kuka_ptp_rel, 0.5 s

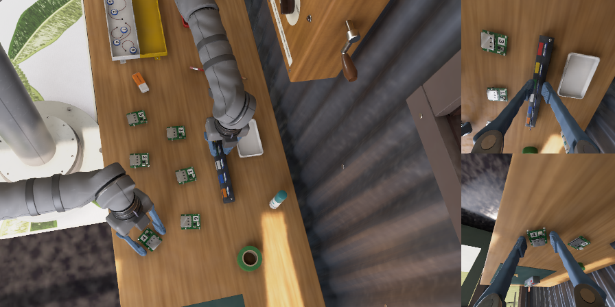R joints 55 12 -65 71 61 -91 79, 678 -51 19, 41 0 -91, 0 100 0, 54. L joints 70 28 -80 59 105 -98 22, 655 249 38, 0 0 -100, 62 78 0, 18. Camera 842 -194 1165, -13 37 -92, 77 63 14

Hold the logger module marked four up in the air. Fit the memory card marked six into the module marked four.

R: PTP_REL {A1 0.00, A2 -0.03, A3 -0.01, A4 -0.02, A5 -0.03, A6 -0.05, A7 0.03}
R: GRIP(28.2)
L: GRIP(0.0)
